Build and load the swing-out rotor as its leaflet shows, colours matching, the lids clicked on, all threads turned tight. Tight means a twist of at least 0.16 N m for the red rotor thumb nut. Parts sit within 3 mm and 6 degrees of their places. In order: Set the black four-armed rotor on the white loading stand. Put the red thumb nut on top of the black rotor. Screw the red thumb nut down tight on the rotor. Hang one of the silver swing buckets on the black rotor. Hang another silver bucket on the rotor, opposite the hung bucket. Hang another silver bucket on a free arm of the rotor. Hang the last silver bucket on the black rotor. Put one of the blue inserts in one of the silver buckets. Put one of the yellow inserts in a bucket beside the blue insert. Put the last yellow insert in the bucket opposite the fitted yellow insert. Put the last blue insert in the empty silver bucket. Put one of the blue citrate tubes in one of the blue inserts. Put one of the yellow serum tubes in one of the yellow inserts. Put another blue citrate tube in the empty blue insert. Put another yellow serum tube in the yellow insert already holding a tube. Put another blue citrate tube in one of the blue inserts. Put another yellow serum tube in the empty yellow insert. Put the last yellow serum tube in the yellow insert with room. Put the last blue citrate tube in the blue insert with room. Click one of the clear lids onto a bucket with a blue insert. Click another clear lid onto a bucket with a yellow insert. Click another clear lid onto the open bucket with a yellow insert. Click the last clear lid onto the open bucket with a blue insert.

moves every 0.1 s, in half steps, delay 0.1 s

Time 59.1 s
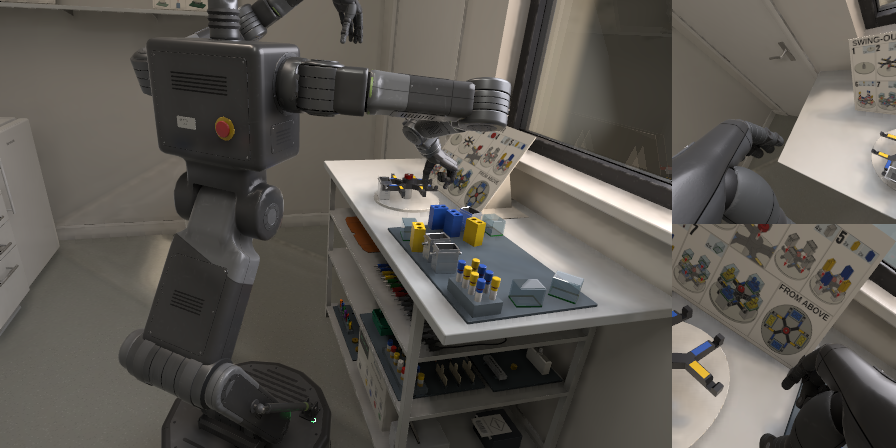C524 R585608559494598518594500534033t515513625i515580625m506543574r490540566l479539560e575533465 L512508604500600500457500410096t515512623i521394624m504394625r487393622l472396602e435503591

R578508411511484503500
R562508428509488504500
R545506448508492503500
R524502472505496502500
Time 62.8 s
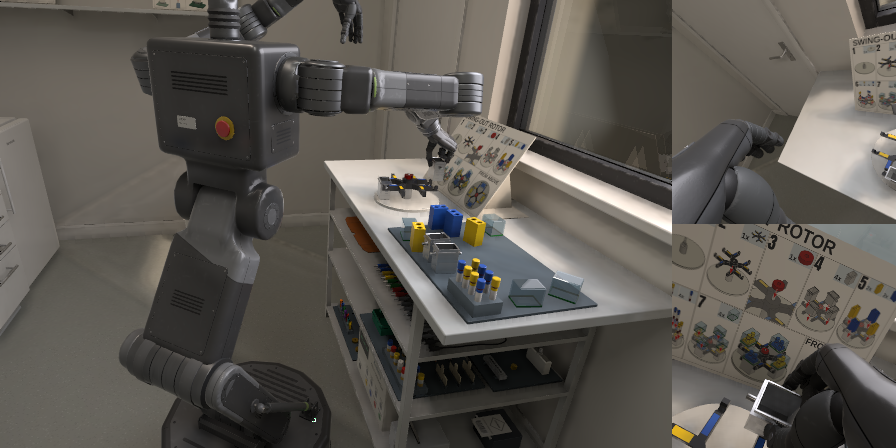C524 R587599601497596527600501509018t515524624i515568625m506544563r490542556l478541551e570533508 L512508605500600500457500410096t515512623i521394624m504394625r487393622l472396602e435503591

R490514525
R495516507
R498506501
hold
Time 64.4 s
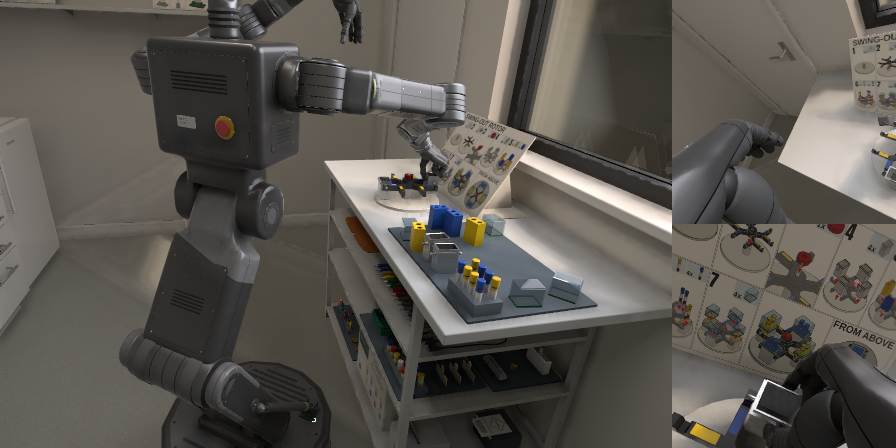C524 R586616604499596528600499507018t515523624i515568625m506545562r490543556l478542551e566541515 L512508604500600500457500410096t515512623i521394624m504394625r487393622l472396602e435503591

R498512496
R496504497
hold
hold
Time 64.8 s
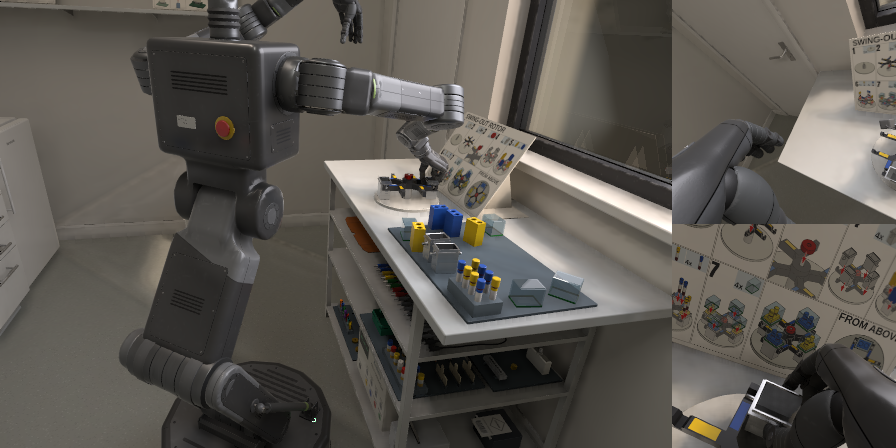C524 R586618604500596528600498507018t515523624i515568625m506545562r490543556l478542551e566542516 L512508604500600500457500410096t515512623i521394624m504394625r487393622l472396602e435503591

hold
R497498499t500507499i501493499
R497500499t501500500i500499500
Rt500499500i500501500
R497500499t500499500i500501500
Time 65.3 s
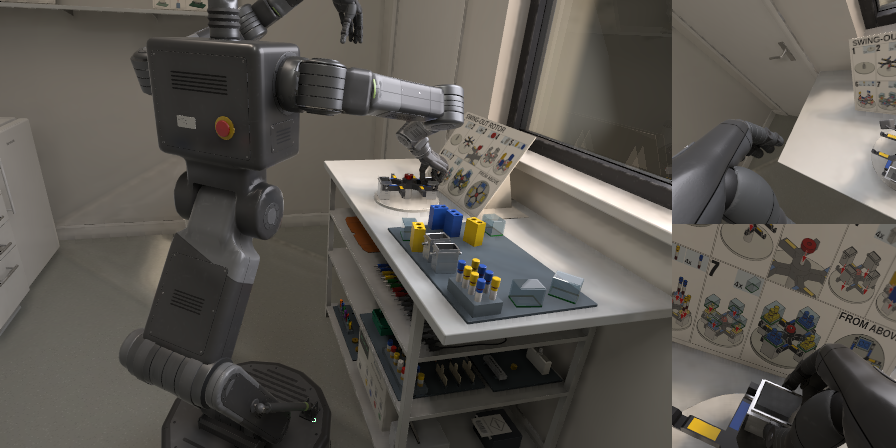C524 R586619604500596528600498507021t515521625i515570625m506545562r490543556l478542551e566542516 L512508604500600500457500410096t515512623i521394624m504394625r487393622l472396602e435503591

Rt500498500i500502500
Rt500498500i500503500
Rt500492500i500509500m500499504r500498504l500499503
R496494497t500493500m500498507
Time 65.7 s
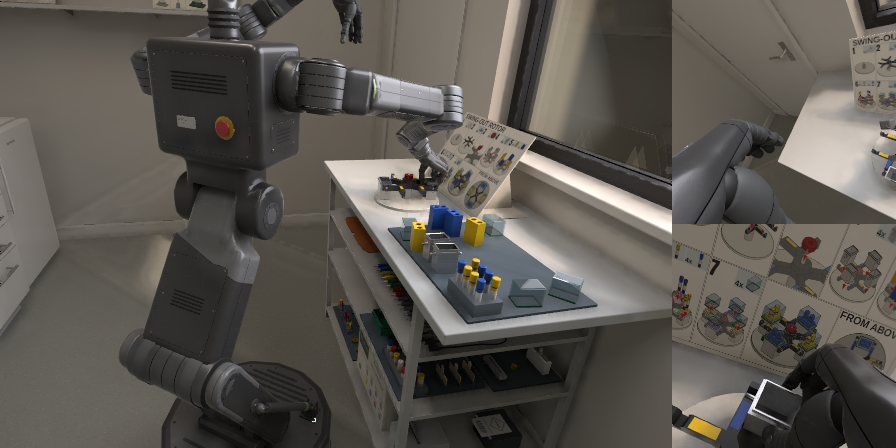C524 R586619604500596528600498507024t515520624i515573625m506545563r490543556l478542551e566542516 L512508604500600500457500410096t515512623i521394624m504394625r487393622l472396602e435503591

R496484497i500506500m500498508r500498507l501498506
R497468499m500500506r500500504l500499503
R497450499m500501504r500500504l500500503
R496438497500498500500m500501503l500500502
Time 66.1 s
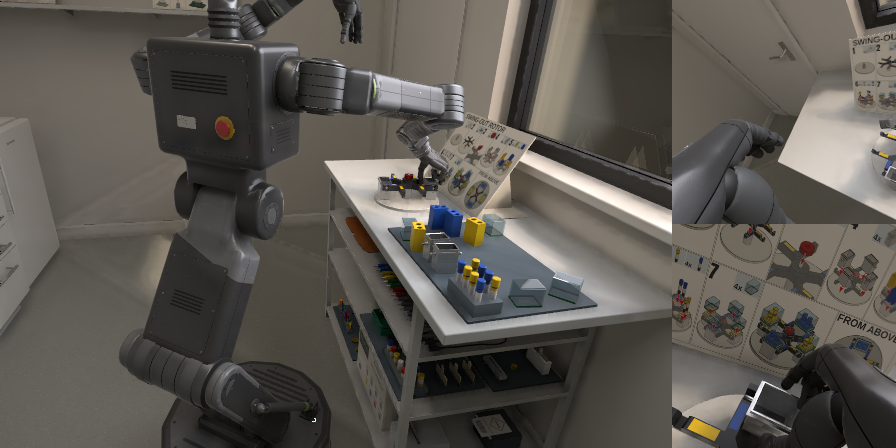C524 R586614604500596528600498507034t515513624i515580625m506543572r490541563l478540557e567540515 L512508604500600500457500410096t515512623i521394624m504394625r487393622l472396602e435503591

R495450487499494498500m500500502r500500502
R495472473497488499500
R492490448496478500500r500499501l501500501e525482444
R489494425496466500500r500499501e532480418
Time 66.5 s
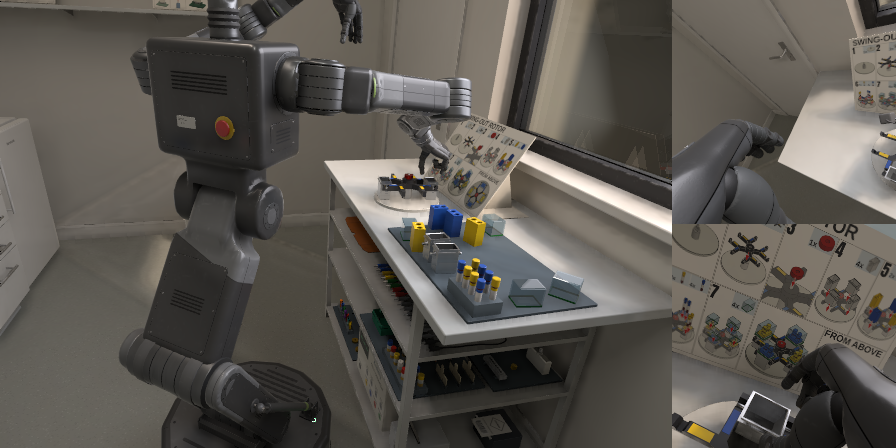C524 R586607601498596527599498513034t515513624i515580625m506543574r490541565l478540558e570536508 L512508604500600500457500410096t515512623i521394624m504394625r487393622l472396602e435503591

R483496396493454499500e536480385
R480498378492446497500l500499501e530486361
R477496371491442496500e519484349
R476498369491440496500e505486351
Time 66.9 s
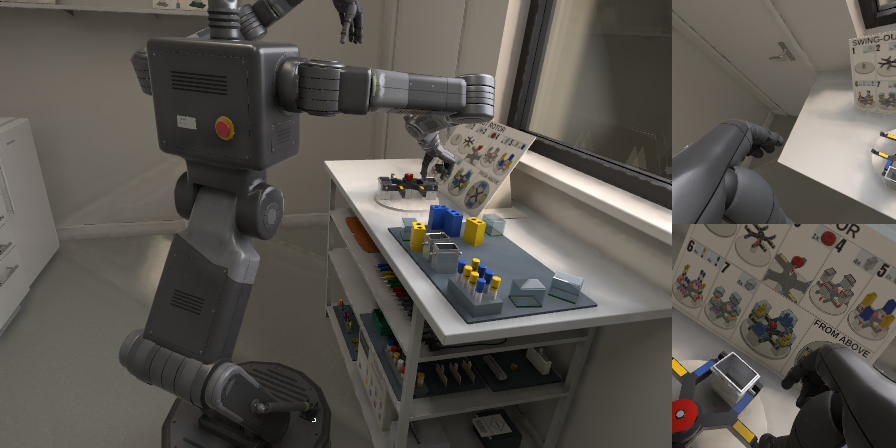C524 R583607580492598521590498544034t515513624i515580625m506543574r490540566l479539559e576532481 L512508604500600500457500410096t515512623i521394624m504394625r487393622l472396602e435503591

R477498371491440496500
R477498371491440496500
R476498369492438493500
R476498369492440493500
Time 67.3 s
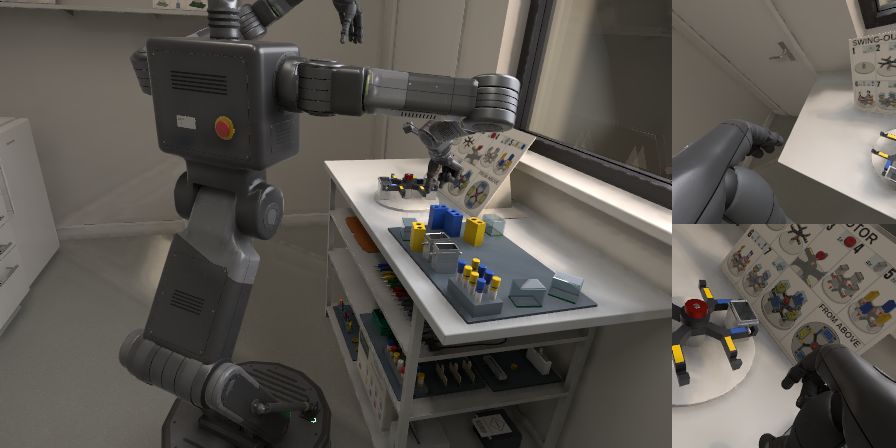C524 R578607553490599511565499576034t515513624i515580625m506543574r490540566l478539560e573531452 L512508604500600500457500410096t515512623i521394624m504394625r487393622l472396602e435503591

R475500371495442494500
R477500379496444493500e444480394 Le505500497
R478502387496448493500e447460417
R483504396496452493500
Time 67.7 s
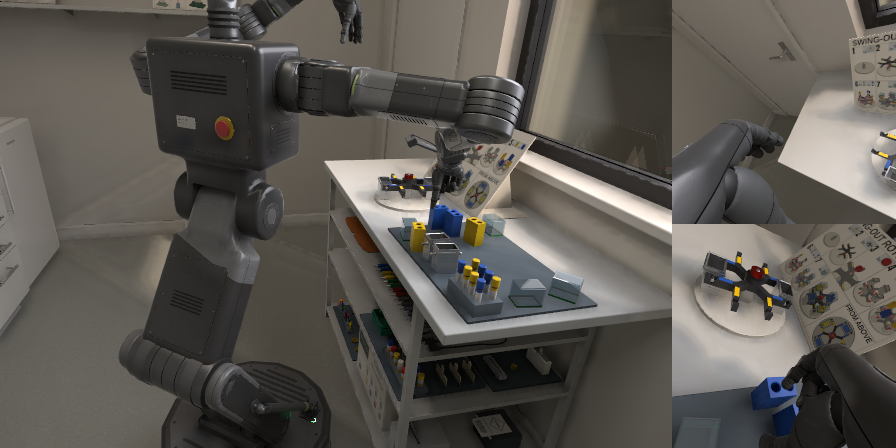C524 R574608528492600504530499595034t515513624i515580625m506543574r490540566l478539560e561527430 L512508604500600500457500410096t515512623i521394624m504394625r487393622l472396602e435503591

R483504401496454493500
R483508401498454492500
R481508402498454492500
R482508412499458494500
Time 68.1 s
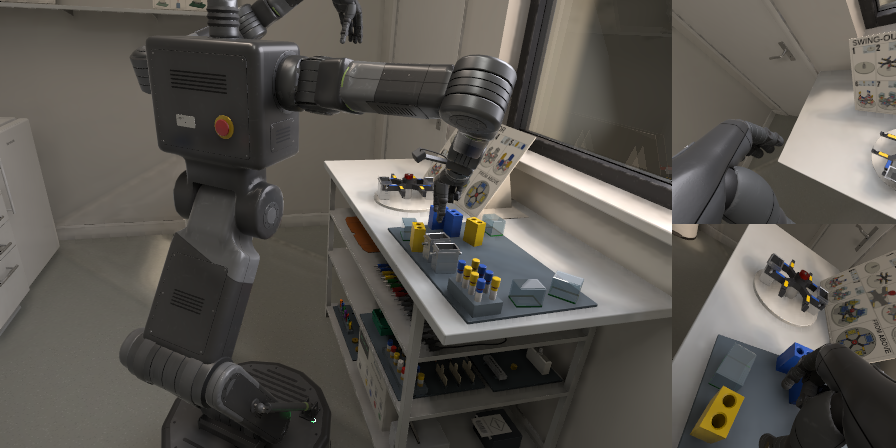C524 R571609507497600500499500600034t515513624i515580625m506543574r490540566l478539560e551522418 L512508604500600500457500410096t515512623i521394624m504394625r487393622l472396602e435503591

R485506431500466496500
R490506458501478497500
R494504480499488498500
R497500495
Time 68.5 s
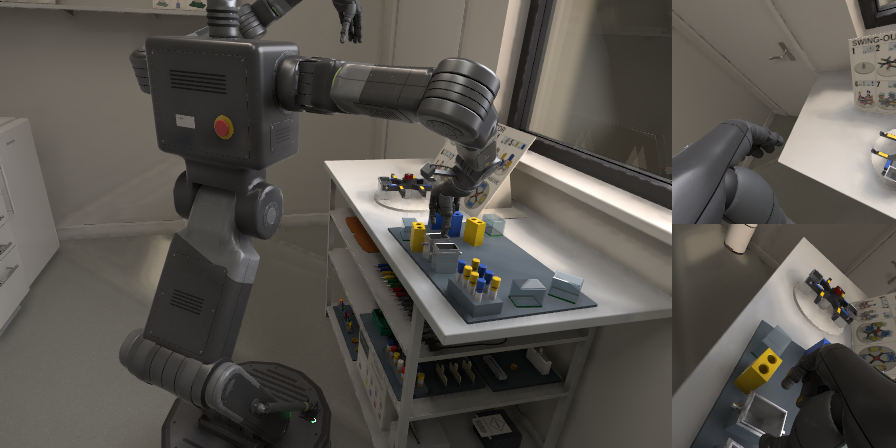C524 R568611495500600501479499598034t515513624i515580625m506543574r490540566l478539560e545524413 L512508604500600500457500410096t515512623i521394624m504394625r487393622l472396602e435503591

hold
R498498501500500500500
hold
hold
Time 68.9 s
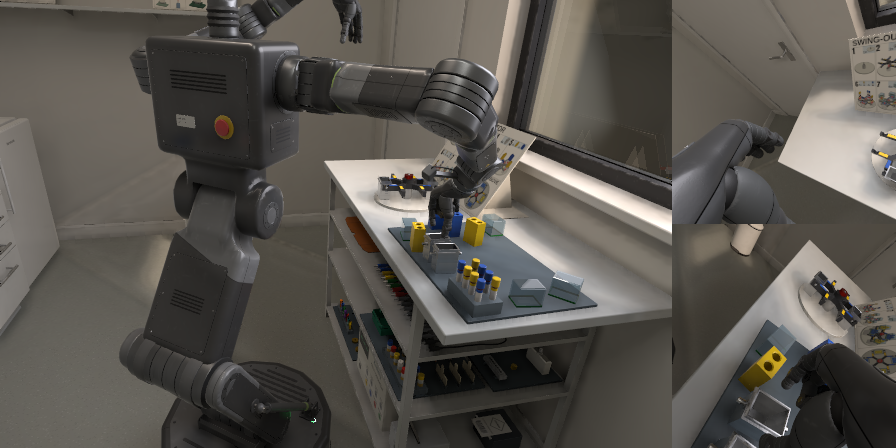C524 R568611494500600500478500598034t515513624i515580625m506543574r490540566l478539560e545524413 L512508604500600500457500410096t515512623i521394624m504394625r487393622l472396602e435503591

R499502503
R499508503
R501518502
R500526500t500503500i500497500
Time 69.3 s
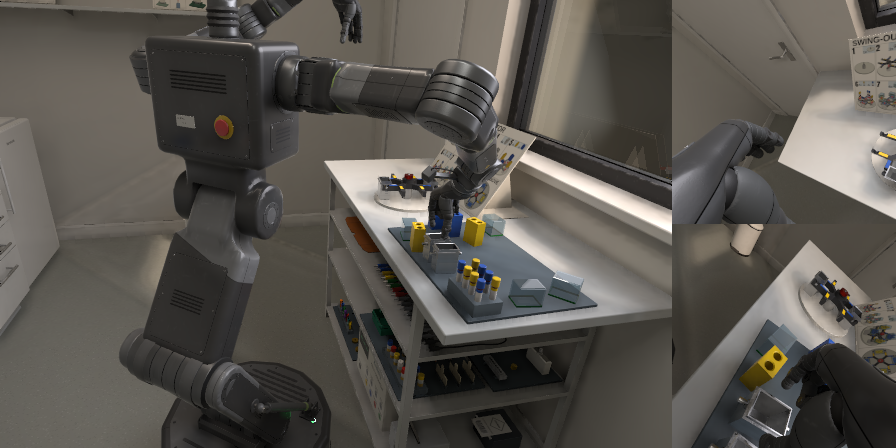C524 R569613494500600500478500598034t515513624i515580625m506543574r490540566l478539560e546524413 L512508604500600500457500410096t515512623i521394624m504394625r487393622l472396602e435503591

R498530501t500505500i500495500
R496536497i500495500
R497538495t500501501i500495500
R498534492t501490502i500498500
